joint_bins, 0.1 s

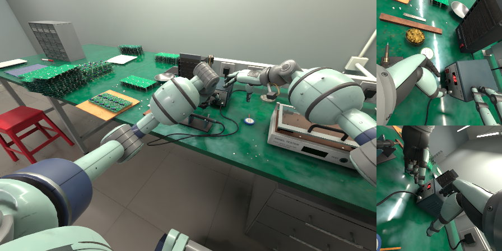R joints 83 4 -66 40 101 -44 -63, 765 75 78, 44 26 -86, 17 91 37, 96, tips 15 -12 123, 24 105 124, 4 107 125, -13 107 122. L joints 59 21 -40 91 23 -100 146, 703 164 47, 68 -44 -59, -6 -83 55, 23, tips 15 -21 124, 15 -74 126, 6 -43 74, -10 -40 66. Torso joints 91. Camera 123 34 379, 72 30 -62, 39 -92 0

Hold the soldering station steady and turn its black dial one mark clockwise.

128 128 128 128 128 128 128 234 128 128 128 128 128 128 128 128 128 128 128 128 128 127 128 127 129 128 128 61 128 128 128 128 128 128 128 128 128 128 128 128 128
